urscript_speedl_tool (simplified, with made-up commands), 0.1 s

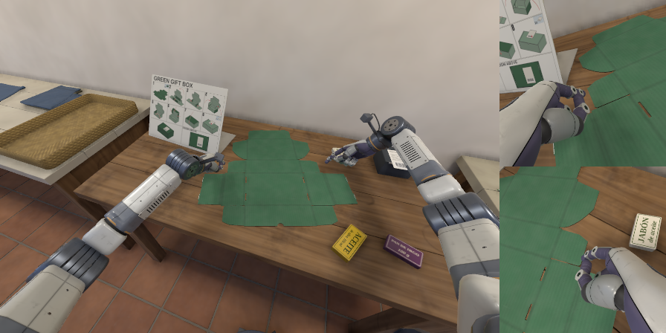R 337 525 525, -59 68 -43, -6 50 86, 0, tips 33 78 94, 29 110 121, 6 40 64, -10 37 59, -22 38 55. L -121 557 518, 31 95 8, 3 8 -100, 0, tips 32 -78 94, 29 -106 124, 6 -41 64, -10 -37 59, -22 -37 55. Base. Head -7 45. Camera 602, 0 70 71, 100 0 0

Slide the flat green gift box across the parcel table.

right: speedl(in_tool([-0.046, 0.041, 0.055, 0.00, 0.00, 0.00]), a=5)
right: rq_move(255)
right: set_thumb([0.000, 0.000, 0.000])
right: set_index([0.000, 0.000, 0.000])
right: set_middle([0.000, 0.000, 0.000])
right: set_ring([0.000, 0.000, 0.000])
right: set_little([0.000, 0.000, 0.000])
left: speedl(in_tool([-0.023, 0.007, 0.072, 0.00, 0.00, 0.00]), a=5)
left: rq_move(255)
left: set_thumb([0.000, 0.000, 0.000])
left: set_index([0.000, 0.000, 0.000])
left: set_middle([0.000, 0.000, 0.000])
left: set_ring([0.000, 0.000, 0.000])
left: set_little([0.000, 0.000, 0.000])
set_base([0.000, 0.000, 0.00])
set_head([0.00, 0.00])
